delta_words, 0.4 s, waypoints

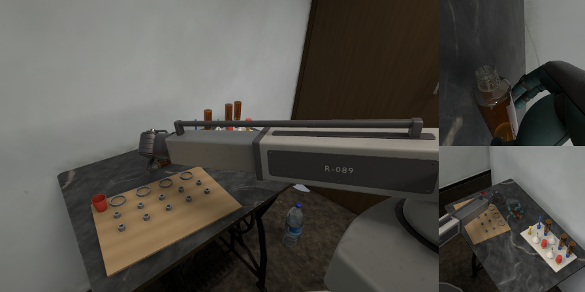R -205 472 766, 47 70 54, -75 0 66, 49, tips 15 15 122, 24 80 123, 6 80 123, -9 31 78, -18 32 69. Base. Camera 499, 1 48 88, 100 -1 0

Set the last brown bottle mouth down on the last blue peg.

R right 1 up 2 away 1 tipnear 5 tipleft 4 open 1t500499500i500500500m500500500r500500500l500500502 B500500500
